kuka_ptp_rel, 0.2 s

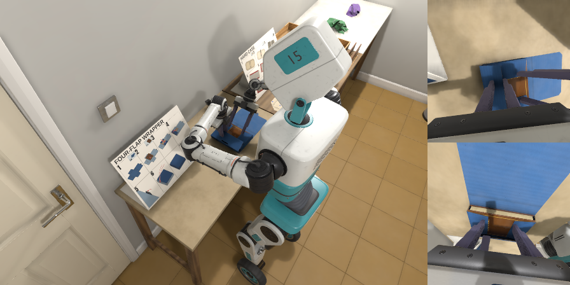R joints 61 54 -79 95 -74 61 -66, 441 -146 43, -6 59 -80, -99 -11 0, 80. L joints 75 8 -87 79 -102 77 -104, 466 -66 55, 2 -19 -98, 8 -98 19, 25. Torso joints 380. Base. Camera -186 724 1207, 43 -47 -77, -74 -67 0

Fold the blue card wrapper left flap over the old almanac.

R: PTP_REL {A1 -0.03, A2 0.07, A3 0.01, A4 0.08, A5 0.00, A6 -0.05, A7 -0.02}
R: GRIP(79.7)
L: PTP_REL {A1 -1.94, A2 5.66, A3 1.32, A4 5.35, A5 -0.32, A6 -4.15, A7 -0.89}
L: GRIP(24.6)
